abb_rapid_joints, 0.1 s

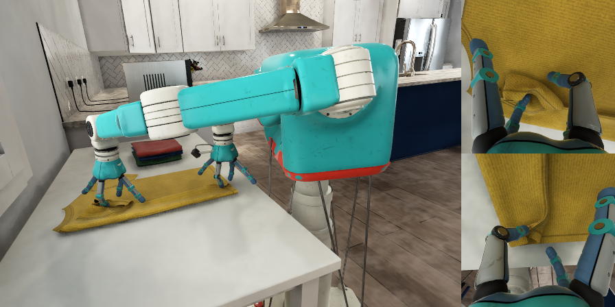R joints 69 19 -74 119 -111 98 48, 271 -17 28, 1 -1 -100, -48 -88 1, 43, tips 0 -28 123, 96 0 108, 0 28 123, -96 0 108. L joints 86 17 -82 47 -92 73 -55, 601 59 29, 11 -4 -99, -22 -98 2, 43, tips 0 29 123, 90 0 114, 0 -28 123, -94 0 111. Torso joints 384. Base. Camera 255 746 374, -1 -95 -32, -100 2 -6
T_ROB_R: MoveAbsJ [69.5,19.4,-74.3,119.0,-110.8,97.9,48.0], vmax, fine, tool0;
T_ROB_R: g_MoveTo 42.6;
T_ROB_R: Set_thumb [0.0,-28.0,123.2];
T_ROB_R: Set_index [95.9,0.0,108.4];
T_ROB_R: Set_middle [0.0,28.0,123.5];
T_ROB_R: Set_ring [-96.2,0.0,108.2];
T_ROB_L: MoveAbsJ [85.9,16.8,-81.8,46.8,-91.7,72.7,-55.4], vmax, fine, tool0;
T_ROB_L: g_MoveTo 43.5;
T_ROB_L: Set_thumb [0.0,28.5,122.7];
T_ROB_L: Set_index [90.0,0.0,113.8];
T_ROB_L: Set_middle [0.0,-28.4,122.7];
T_ROB_L: Set_ring [-93.6,0.0,110.9];
Set_torso [383.9];
Set_base [0.0,0.0,0.0];

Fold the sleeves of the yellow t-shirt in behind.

T_ROB_R: MoveAbsJ [69.1,20.7,-74.4,120.6,-110.9,97.9,48.4], vmax, fine, tool0;
T_ROB_R: Set_thumb [0.0,-28.4,123.2];
T_ROB_R: Set_index [95.8,0.0,108.6];
T_ROB_R: Set_middle [0.0,28.5,123.6];
T_ROB_R: Set_ring [-96.3,0.0,108.1];
T_ROB_L: MoveAbsJ [86.3,14.5,-81.7,44.0,-91.6,72.7,-55.9], vmax, fine, tool0;
T_ROB_L: g_MoveTo 43.0;
T_ROB_L: Set_thumb [0.0,28.7,122.7];
T_ROB_L: Set_index [94.0,0.0,110.2];
T_ROB_L: Set_middle [0.0,-28.6,122.7];
T_ROB_L: Set_ring [-96.6,0.0,107.9];
